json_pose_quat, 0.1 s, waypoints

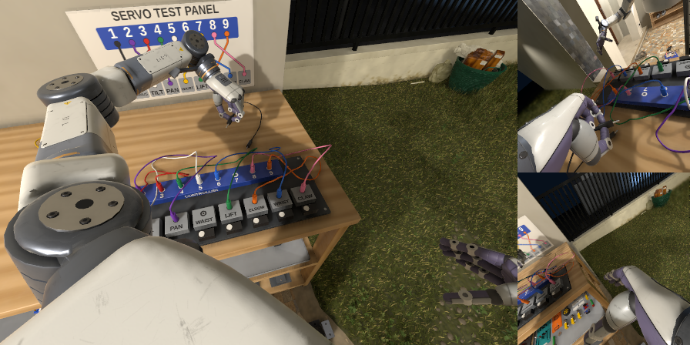R 426 -143 106, -21 82 -53, 98 15 -15, 96, tips 15 -12 123, 21 106 124, 4 106 125, -13 107 122, -28 104 102. L 481 466 110, -5 -18 -98, -17 97 -17, 1, tips 18 -35 106, 18 -57 107, 6 -45 63, -10 -41 57, -21 -41 51. Base. Head 40 50. Camera 109 49 525, 49 41 -77, 64 -77 0
{"right": {"position": [0.426, -0.143, 0.106], "rotation": [0.407, -0.596, -0.640, -0.263], "gripper": 0.096, "thumb": [0.015, -0.012, 0.123], "index": [0.021, 0.106, 0.124], "middle": [0.004, 0.106, 0.125], "ring": [-0.013, 0.107, 0.122], "little": [-0.028, 0.104, 0.102]}, "left": {"position": [0.481, 0.466, 0.110], "rotation": [0.033, 0.083, -0.992, 0.089], "gripper": 0.001, "thumb": [0.018, -0.035, 0.106], "index": [0.018, -0.057, 0.107], "middle": [0.006, -0.045, 0.063], "ring": [-0.010, -0.041, 0.057], "little": [-0.021, -0.041, 0.051]}, "base": [0.000, 0.000, 0.000], "head": [0.696, 0.874]}

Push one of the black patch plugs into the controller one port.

{"right": {"position": [0.425, -0.143, 0.106], "rotation": [0.406, -0.597, -0.642, -0.260]}, "left": {"position": [0.468, 0.459, 0.136], "rotation": [-0.027, 0.046, -0.993, 0.101], "thumb": [0.020, -0.048, 0.099], "index": [0.022, -0.045, 0.100], "ring": [-0.011, -0.043, 0.056], "little": [-0.021, -0.040, 0.052]}, "head": [0.694, 0.873]}
